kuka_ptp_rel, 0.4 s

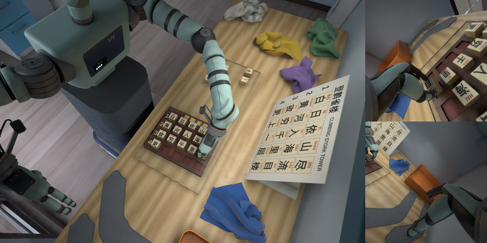R joints 105 125 -70 121 126 -82 48, 419 -425 1084, 0 0 -100, 100 -1 0, 81, tips 13 -10 103, 18 89 104, 3 90 105. L joints 94 25 -77 54 129 -62 -28, 608 -56 821, -1 1 -100, -11 99 1, 14, tips 13 -21 104, 13 -58 105, 5 -38 52. Torso joints 166. Base. Camera 710 -331 1580, -28 39 -87, 82 57 -1

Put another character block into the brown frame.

R: PTP_REL {A1 -0.01, A2 0.00, A3 -0.07, A4 -0.07, A5 -0.01, A6 0.07, A7 -0.11}
L: PTP_REL {A1 -0.09, A2 -0.25, A3 0.00, A4 -0.30, A5 -0.07, A6 0.05, A7 -0.12}
L: GRIP(0.5)
